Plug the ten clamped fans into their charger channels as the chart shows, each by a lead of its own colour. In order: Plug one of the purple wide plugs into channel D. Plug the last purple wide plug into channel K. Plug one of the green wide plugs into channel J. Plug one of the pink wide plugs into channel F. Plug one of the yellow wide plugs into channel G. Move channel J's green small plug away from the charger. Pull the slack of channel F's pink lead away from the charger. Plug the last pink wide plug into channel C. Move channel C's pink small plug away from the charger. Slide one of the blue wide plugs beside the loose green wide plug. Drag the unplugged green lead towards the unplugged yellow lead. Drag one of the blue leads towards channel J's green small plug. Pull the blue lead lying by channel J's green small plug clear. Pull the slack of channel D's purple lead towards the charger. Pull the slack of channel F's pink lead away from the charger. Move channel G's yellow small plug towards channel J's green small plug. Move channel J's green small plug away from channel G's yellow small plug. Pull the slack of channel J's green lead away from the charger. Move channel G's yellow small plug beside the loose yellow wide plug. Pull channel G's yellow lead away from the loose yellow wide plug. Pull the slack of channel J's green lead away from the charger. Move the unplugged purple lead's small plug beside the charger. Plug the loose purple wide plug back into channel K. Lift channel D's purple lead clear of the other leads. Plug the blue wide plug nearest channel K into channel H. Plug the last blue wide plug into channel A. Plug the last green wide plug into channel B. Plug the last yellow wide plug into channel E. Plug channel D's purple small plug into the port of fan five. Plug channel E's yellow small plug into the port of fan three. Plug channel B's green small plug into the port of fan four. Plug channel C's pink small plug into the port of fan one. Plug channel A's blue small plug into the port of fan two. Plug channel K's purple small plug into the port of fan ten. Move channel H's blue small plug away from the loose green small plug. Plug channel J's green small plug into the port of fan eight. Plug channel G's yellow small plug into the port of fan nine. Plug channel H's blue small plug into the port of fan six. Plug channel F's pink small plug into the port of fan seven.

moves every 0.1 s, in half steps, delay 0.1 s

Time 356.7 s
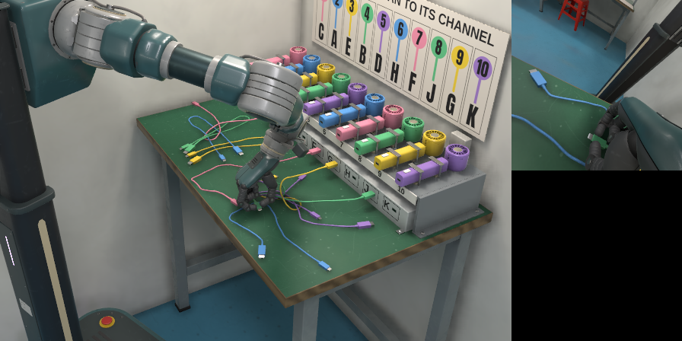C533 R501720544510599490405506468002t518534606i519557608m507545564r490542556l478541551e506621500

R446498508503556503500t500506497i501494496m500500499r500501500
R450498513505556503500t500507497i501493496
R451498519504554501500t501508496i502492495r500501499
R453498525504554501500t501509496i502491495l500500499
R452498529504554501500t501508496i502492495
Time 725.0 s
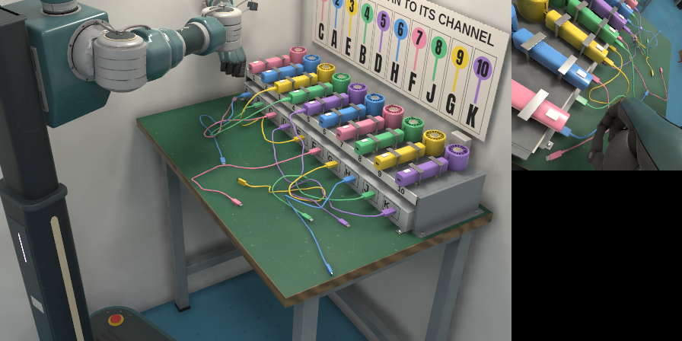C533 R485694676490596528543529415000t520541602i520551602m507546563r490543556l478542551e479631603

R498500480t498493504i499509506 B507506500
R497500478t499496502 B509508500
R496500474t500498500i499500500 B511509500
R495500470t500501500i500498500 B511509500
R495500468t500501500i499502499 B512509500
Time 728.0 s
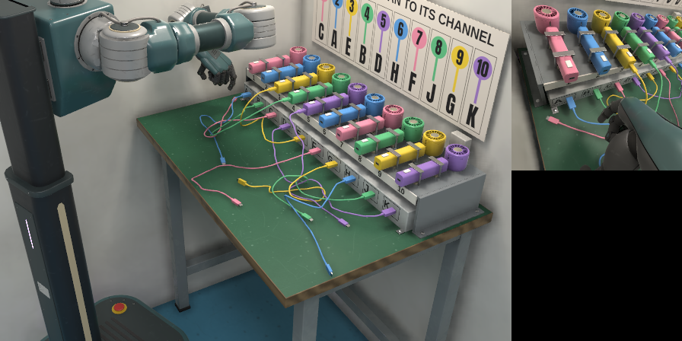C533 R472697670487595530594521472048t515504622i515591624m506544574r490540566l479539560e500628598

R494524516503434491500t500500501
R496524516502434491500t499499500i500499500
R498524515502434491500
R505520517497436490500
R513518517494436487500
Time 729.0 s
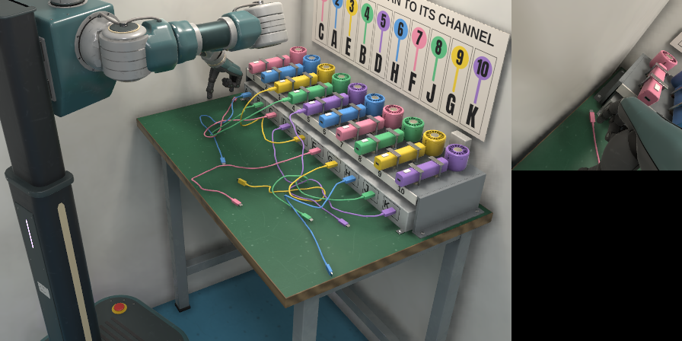C533 R475708677483598505571509570049t515503624i515590626m506544574r490540566l479539560e505624592

hold
R501502502
R511514507
R521524513
R522530512
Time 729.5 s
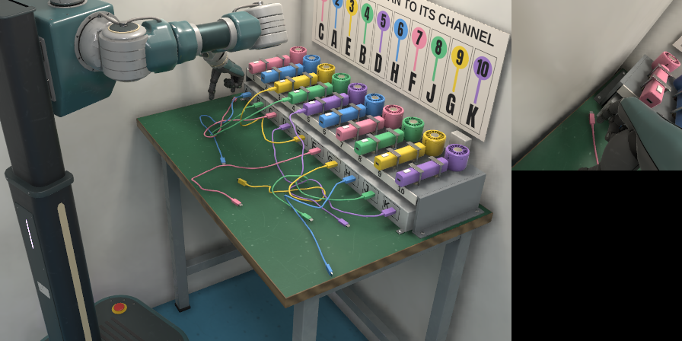C533 R477710679483598505570508571049t515503624i515590626m506544574r490540566l479539560e505625592

R517528509
R508524506
R503522503
R498520501
R498514501
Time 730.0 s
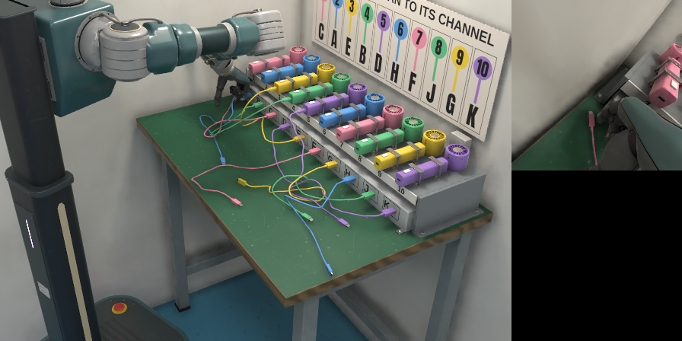C533 R480717681483598505570508571049t515503624i515590626m506544574r490540566l479539560e504629593

R489508499502500499500
R479504500502502501500
R466504500506502505500r500501501
R460502498507500508500
R458502494509500510500
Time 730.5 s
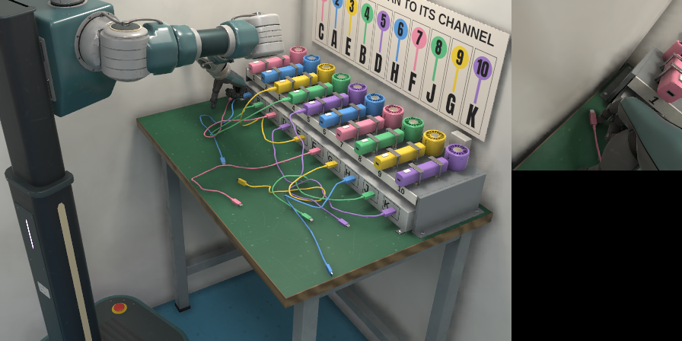C533 R476718681481598509571507570050t515503624i515592625m506544574r490540566l479539560e503632594

R458502492509500510500
R457502490507502510500
R457500488507500508500i500498500
R460498487504500507500
R471494488504500505500i500498500
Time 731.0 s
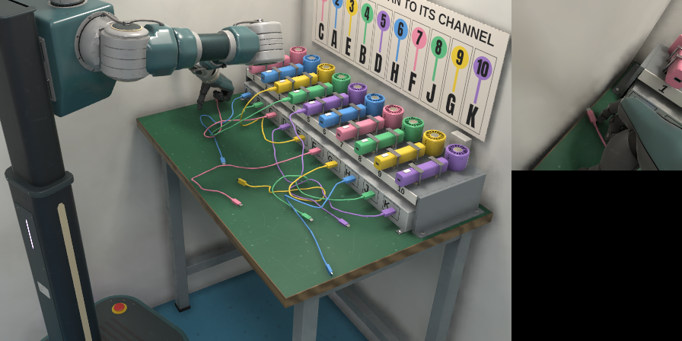C533 R467718679475596515570508571050t515503624i515592625m506544574r490541567l479539560e504635592

R492482494503502503500
R511468501502506501500
R527454513503514503500i500501500
R529452519504518505500
R519468515503514503500e502480501
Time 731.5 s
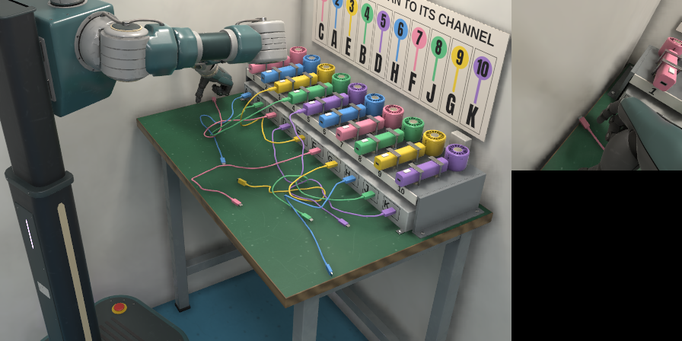C533 R467711679472594520575508566049t515503624i515590625m506544574r490541567l479539560e505634590

R506488506
hold
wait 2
Ri500499500
R497506503500506500500t500504496i500494491
R497512505499510502500t500509489i501488483
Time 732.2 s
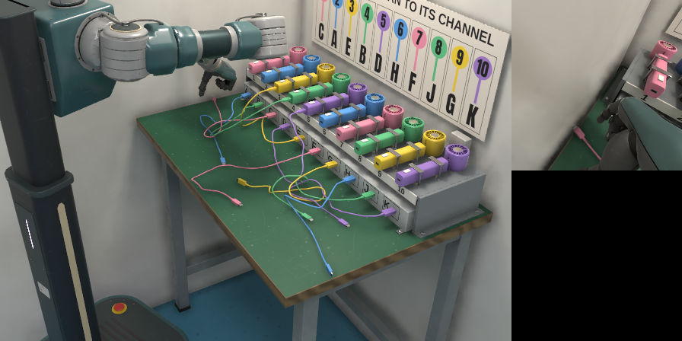C533 R469708681472593522577508563049t515503624i515590625m506544574r490541567l479539560e506631590

R496516507499510504500t500512483i501490484
R496514507499510504500t500510486i501491491
R497516505499510502500t501510492i501490497
R497516505498508501500t501510498i501489500
R497516505499506502500t502510499i501495500
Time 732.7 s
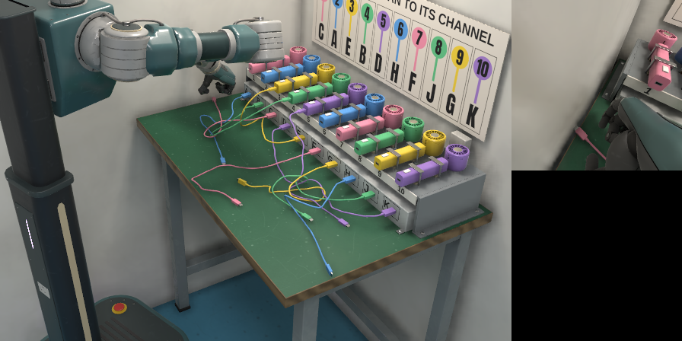C533 R469713683471593524583511555023t516520607i517571608m506544574r490541567l479539560e504634592

R497516505499506502500t500504500i500500499
R497518503499506502500t500500499i501495498m500500499r500500498l500500499
R497516505500506500500t499494500i500497500m501500500r500499500l501500500
R497510503500504500500t500501500i500498501
R496502501500502500500t500503500i500498500r500499500
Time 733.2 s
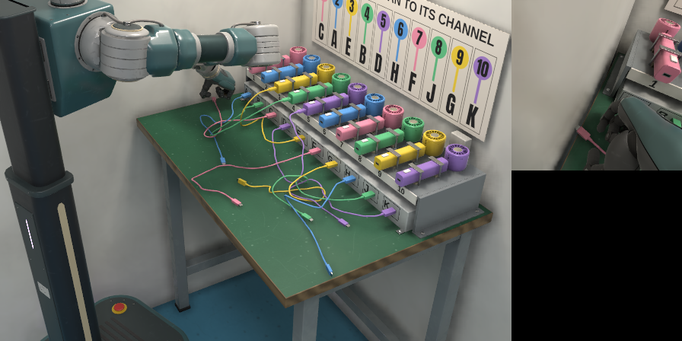C533 R469717684471593524585513551016t517523606i518565607m506544574r490540566l479539560e502637594

Rt501511497i502491496m500500498r500500497l500500498
Rt501502500i500501500m499500500r500501500l499500500
R498502501
R497516505i499505502l500500501
R494530508500502500500m500500501
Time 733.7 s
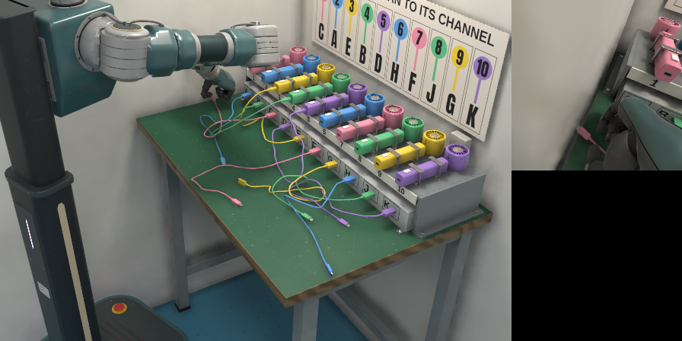C533 R469717684471593525585513550011t518529606i518565607m506544574r490541566l478539559e501638594

R494532506
R497524503
R498516499
R498512499
R498510499
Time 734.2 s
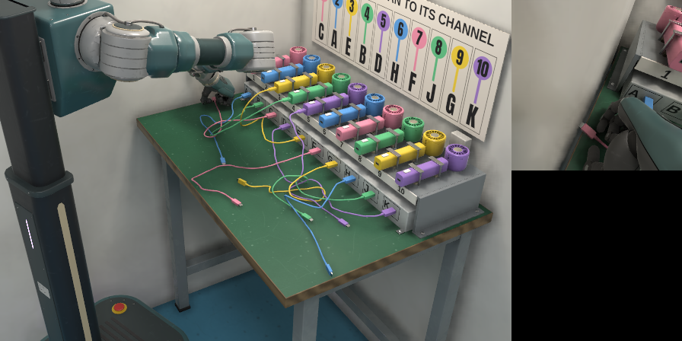C533 R468723686471592525586513550011t518528606i518565607m506543574r490541566l479539560e499642596

Ri499501502
hold
Ri499502503
Rt500503500i499500503
Rt500505500i500497502
hold
Rt500504500i500496501
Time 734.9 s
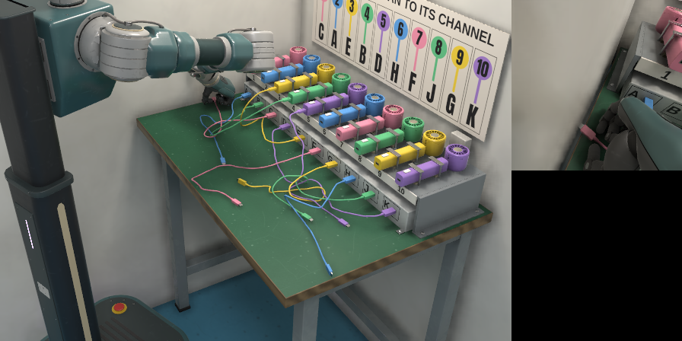C533 R469723686472593525586512549007t518531607i518562607m506543574r490541566l479539560e499642596

hold
Rt500502500i500497501
Rt500502500i500497501
Rt500502500i500496501
Rt500503500
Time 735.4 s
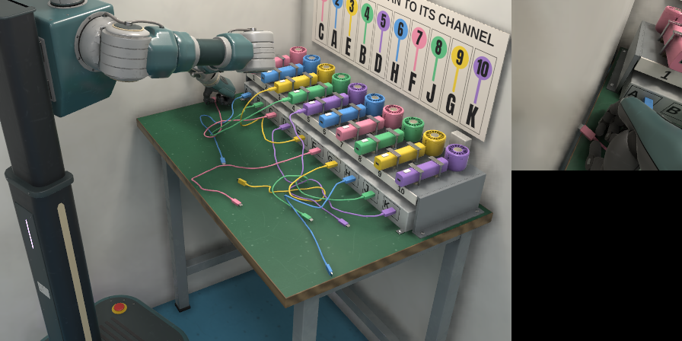C533 R469723686472593525586513549001t518535607i519558607m506543574r490541566l479539560e499642596

Ri500496501
Rt500501500i500501501
Rt501506496i501494497m500500499r500500499l500500499
Rt502514490i503487492m500500497r500500497l501500497
Rt503519486i504481488
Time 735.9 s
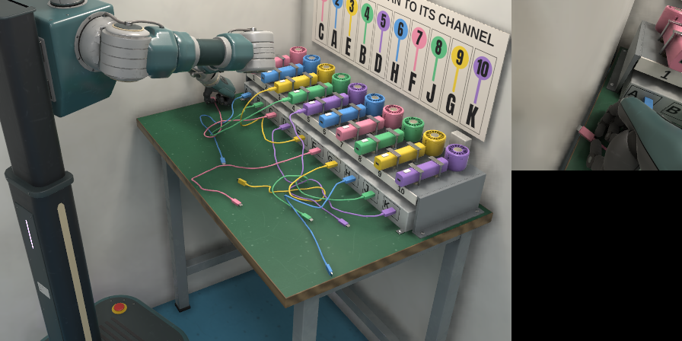C533 R469723686472593525586513549000t517537606i519557607m506544574r490541566l479539559e499642596

Rt503519488m500500497r500500497l501501497
R493500498m500500497r500500497l501500497
R493492498m500500497r500500497l500500498
R493482498t503518488i504482488m500500497r500500497l500500498
R495472497500502500500t503517489i504483489m500500497r500500497l500500498
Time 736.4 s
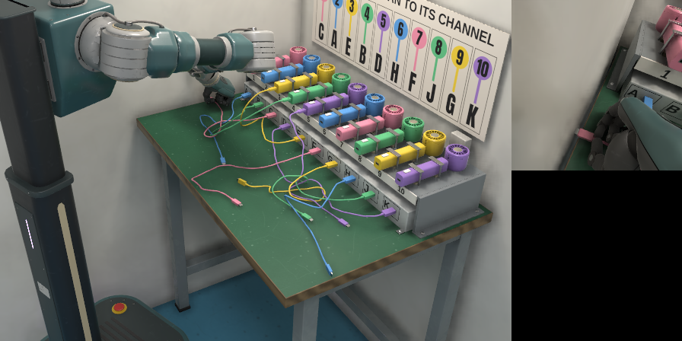C533 R468723685471593525586513549000t517540605i519554607m506544569r490540561l479539555e499642595

R493458485500512500500t503518488m500500497l500501498
R493446471498526501500t503518488i504483488m500500497r500501497l500501498
R493436462496536501500t502514491i503486491m500500497l500501498
R492432461494544502500t502513492i503487492
R493434462492550502500t502515490i503485490m500501498r499501499l500501499
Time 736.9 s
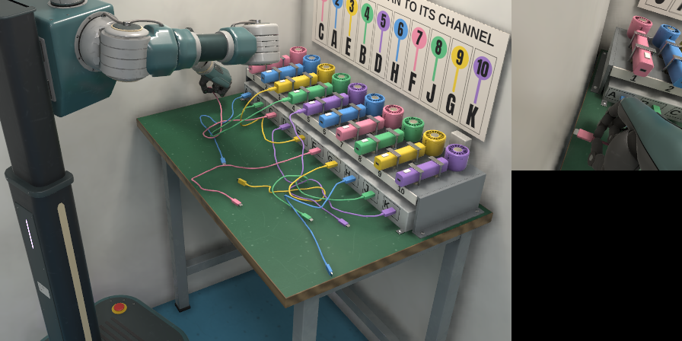C533 R467710680476593529594515532000t517539606i519554608m506544564r491541557l479541551e502637594

R494436466490556503500t503518489i504483488
R495436470490560503500t503519487i504482487r499502499l500501500
R498438471490562503500t503520486i504481485
R501448475493560504500t504520486i505480485
R507460481493560504500e484484522
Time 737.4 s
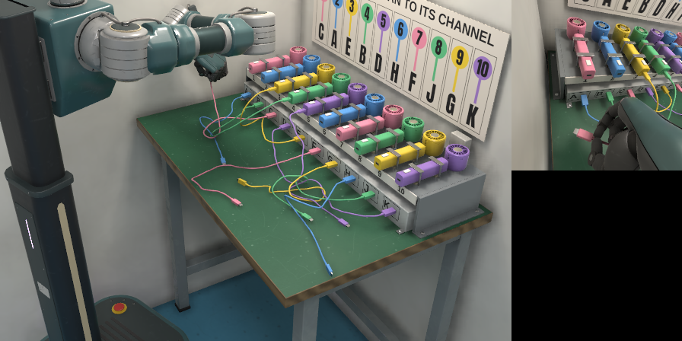C533 R468694671489594531597518481000t517540606i519554609m506545562r490543556l478542551e500631598

R517482493493560504500e479476527
R526504503493562504500e474486531
R533518507493562504500e477488526
R531520507493556504500t503519487i504481486e476500524
R520510504496536501500t504520487i505481485
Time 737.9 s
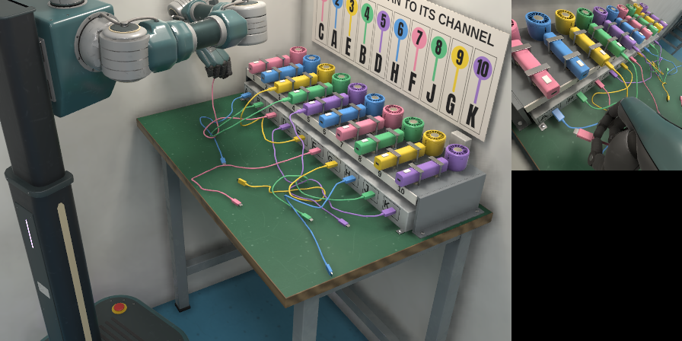C533 R475693671501596529572519434000t517540606i519554609m506545562r490543556l478542551e495627604

Rt504521486i505480484
Rt503519487i504481485
Rt503515490i504485489m500501499l500500499
Rt502511494i503489493r500501499
R501500502t502510494
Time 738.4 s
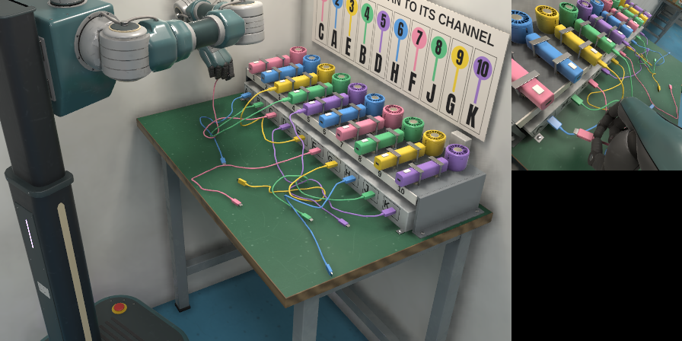C533 R476694671504596527565518426000t517540607i519554609m506545562r490543556l478542550e493628606

R516498510500502492500m500500501
R532498517497506484500l501500501
R542498521496508480500
R540500521496506480500
R496500501500500500500t502512493i503488492r500499500
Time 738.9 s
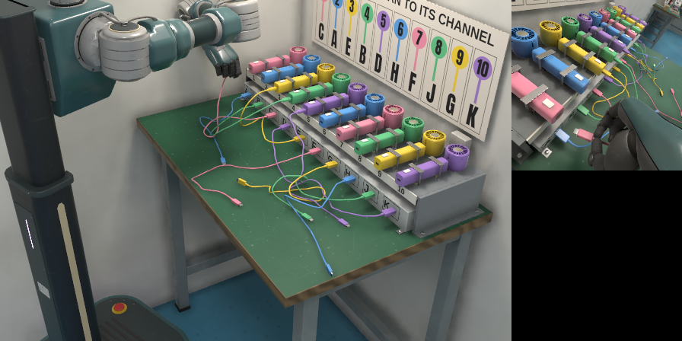C533 R482694673512596526564512424000t517540607i519554609m506545562r490544555l478542550e490627608

hold
hold
hold
hold
R510500505506506500500t502511494i503489493
R521502513513510502500
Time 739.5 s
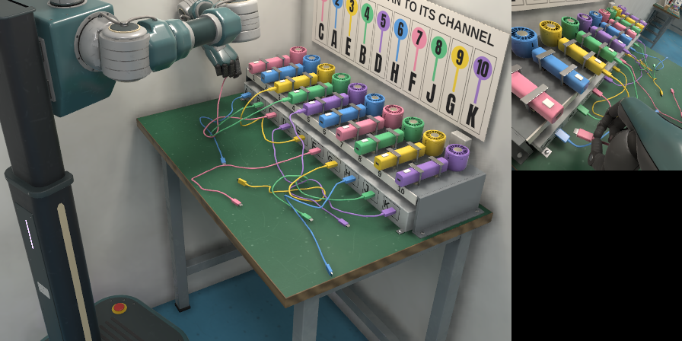C533 R482694674512596526564512424000t517540607i519554609m506545562r490543556l478542551e490627608

R527502515513508502500
R524498511
R512496507504502499500
hold
hold
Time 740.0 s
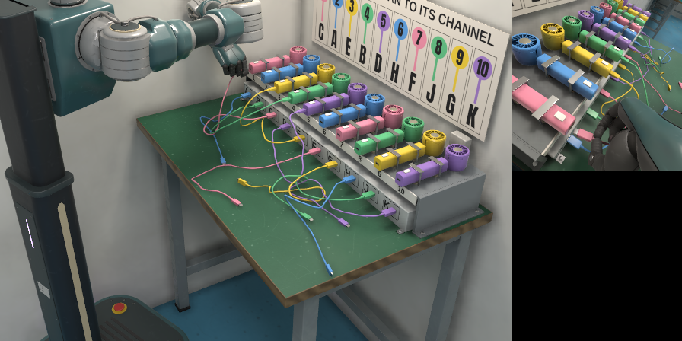C533 R488694677513594533559519422000t517540607i519554609m506545562r490543556l478542551e492627607

R498500499
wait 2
R501500498491492497500
R505498496486486494500
R503498497488488495500
hold
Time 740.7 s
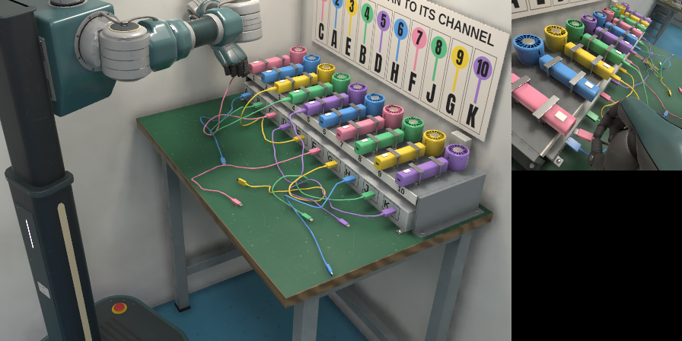C533 R489694677514595528563514424000t517540607i519554609m506545562r490543556l478542551e491627608

hold
hold
R496498501500508506500
R497498503500514513500
hold
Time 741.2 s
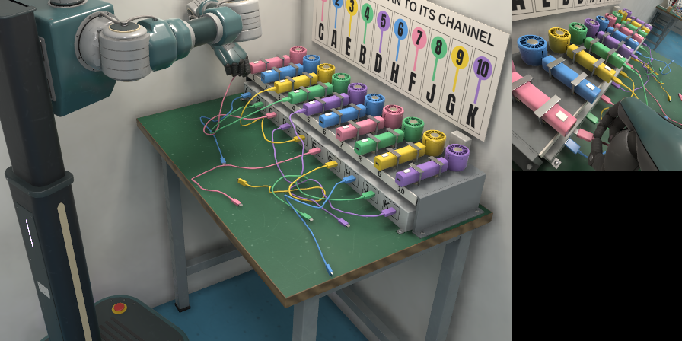C533 R489694676513596526564513424000t517540607i519554609m506545562r490543556l478542551e491627608

R496500501501504504500
R496498499
R498498499
hold
R499500498
R501500498
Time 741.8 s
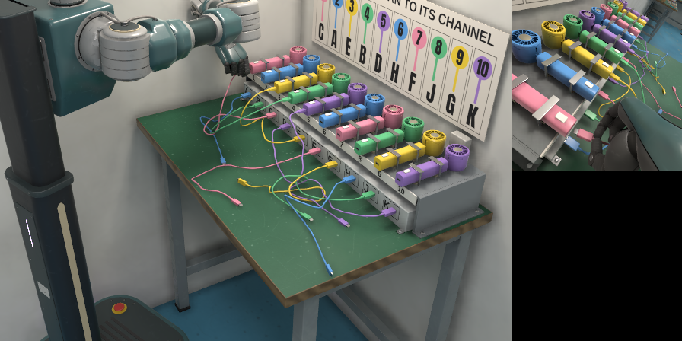C533 R489694677510596526559516421000t517540607i519554609m506545562r490543556l478542551e490627608

R502500499
R502500501
R503500503
hold
R503498503
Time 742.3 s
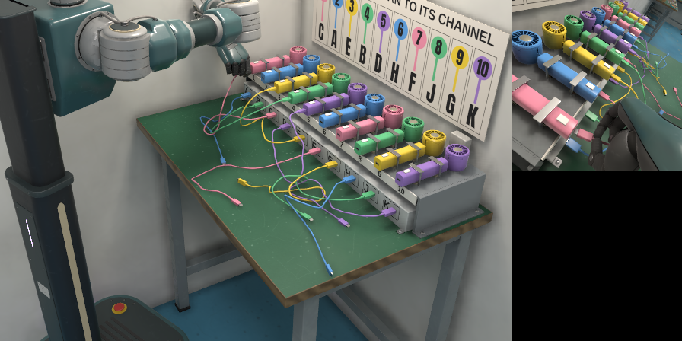C533 R490695677510596526559516421000t517540607i519554609m506545562r490543556l478542551e491628608

R505498503t502513492i503487491
R507498504t503515491i504485490
R507500504t503517489i504484488
R507500504t504518488i505482486
Rt504520486i505480484
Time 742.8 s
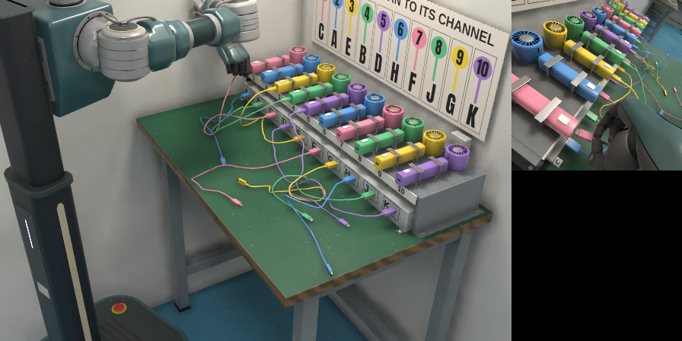C533 R490694677509596526559516421000t516540607i519554609m506545562r490543556l478542551e490628608

Rt504521485i505479483
hold
hold
R502498501
R498498499
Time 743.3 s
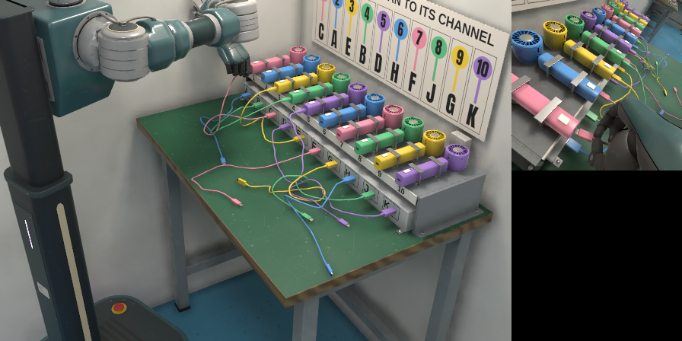C533 R490695677509596526559516421000t516540607i519554609m506545562r490543556l478542551e490628608

R495498497
R493498498
hold
Rt503517489i504482487
R498496499t503513492i503486490m500500499r500501499l500500499
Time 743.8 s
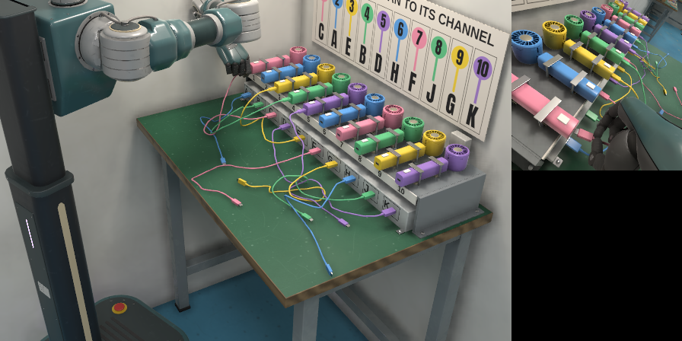C533 R490695677510596526559516421000t517540607i519554609m506545562r490543556l478542551e490628608

R501498502t502511494i502489492
R503498503
R503500503m500500501l500500501
R505498503t502512492i501487490r500500501
R507500504t502514491i501485489
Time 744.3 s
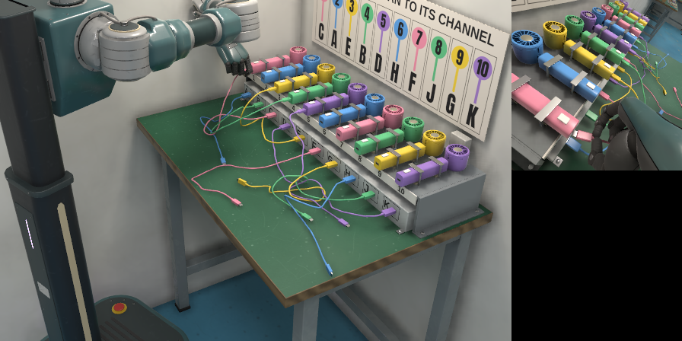C533 R490694677509596526559516421000t517540607i521554610m506545562r490544555l478542550e490627608

Rt503516489i502483487
Rt504518488i504481485
Rt505519488i505479483
Ri504483486
Rt505518488i504483487
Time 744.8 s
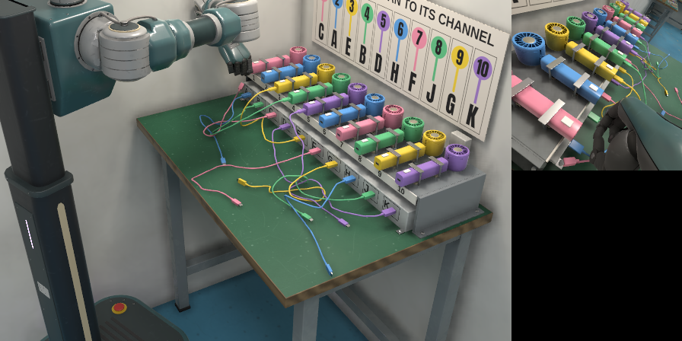C533 R491695678510596526559516421000t516543605i519551607m506545563r490544556l478542551e490627608

hold
R496498499
R496498499
Rt504516489i504484488m500500499r500500499l500500499
Rt503511493i503489492m500501497r500501498l500501498
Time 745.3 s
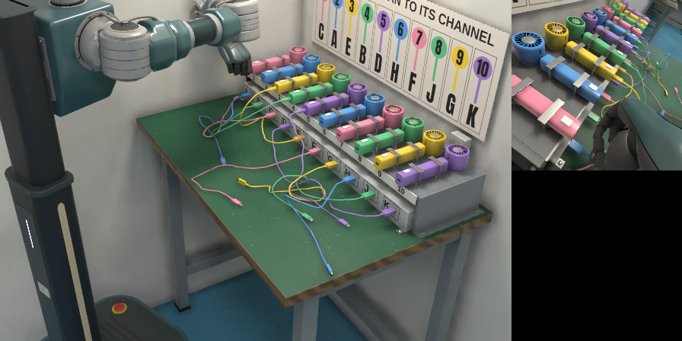C533 R491694678510596526559516421000t516543605i519551607m506545563r490544556l478542551e490627608

R498498499t503506496i502493495
Rt502501498i501498498m500501498r499501498l500501498
Rt501498500i501501500m500500501r499500499l501500500
Rt501498500i501501500m500498504r500499502l501499503
Rm500498505r500498504l501498504
